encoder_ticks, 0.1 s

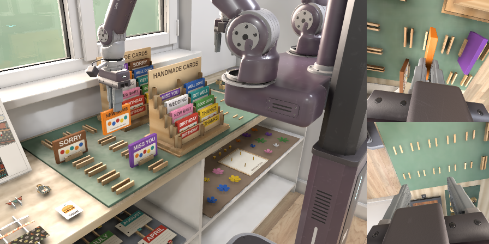R joints 9 14 22 107 0 37 -100, 411 -243 1021, 0 0 -100, 100 1 0, 70. L joints 13 41 12 98 -4 28 -99, 465 288 917, 1 4 -100, -100 0 -1, 11. Torso joints 752. Base. Camera -298 857 1289, 59 -69 -42, -76 -65 1
2151,2209,2293,3262,2053,2473,914,70,2193,2515,2186,3166,2000,2363,923,11,752,0,0,2048

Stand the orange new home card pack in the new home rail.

2151,2208,2293,3262,2053,2473,914,70,2191,2414,2176,3235,2006,2411,918,0,752,0,0,2048
